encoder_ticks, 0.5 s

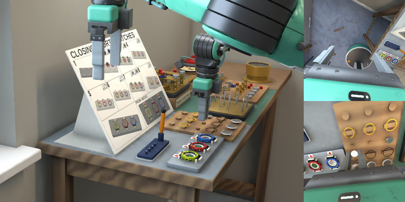R joints 104 60 -115 124 -93 75 -105, 470 -283 56, 1 -1 -100, -21 -98 0, 19. L joints 117 37 -101 86 -70 97 -132, 629 216 309, 0 0 -100, 0 -100 0, 110. Torso joints 581. Base. Camera 373 1141 545, 17 -94 -30, -98 -19 4
3226,2731,735,3455,995,2902,850,19,3375,2473,904,3029,1256,3154,548,110,581,0,0,2048

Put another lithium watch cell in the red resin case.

3204,2537,768,3443,1013,2880,1033,17,3376,2473,905,3028,1258,3156,548,110,579,0,0,2048
